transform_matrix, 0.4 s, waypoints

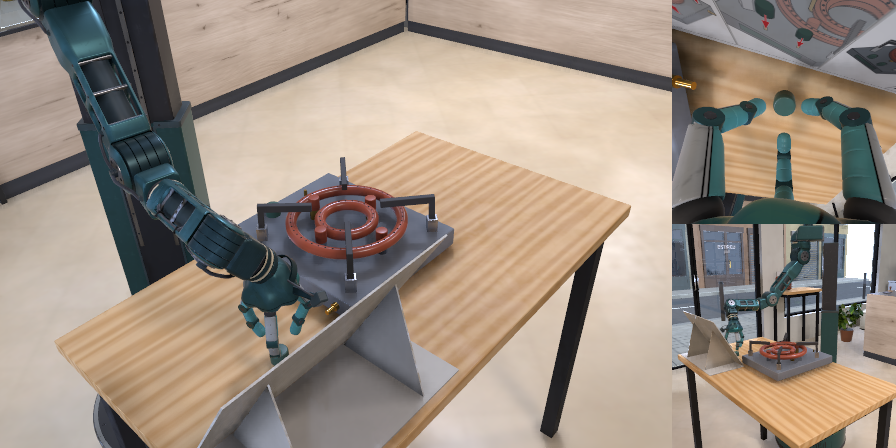R 420 367 58, -1 -1 -100, 55 -84 0, 49, tips 0 -33 152, 28 16 152, -29 17 153. Base. Camera 1169 526 809, -82 -5 -57, -3 100 -5
matrix: 0.838 0.546 -0.010 0.420 0.546 -0.838 -0.007 0.367 -0.012 0.001 -1.000 0.058; gripper: 0.049; thumb: 0.000 -0.033 0.152; index: 0.028 0.016 0.152; middle: -0.029 0.017 0.153
base: 0.000 0.000 0.000

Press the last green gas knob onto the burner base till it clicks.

matrix: 0.837 0.547 0.000 0.420 0.547 -0.837 -0.003 0.368 -0.001 0.002 -1.000 0.020; thumb: 0.000 -0.032 0.152; index: 0.027 0.016 0.152; middle: -0.029 0.016 0.153
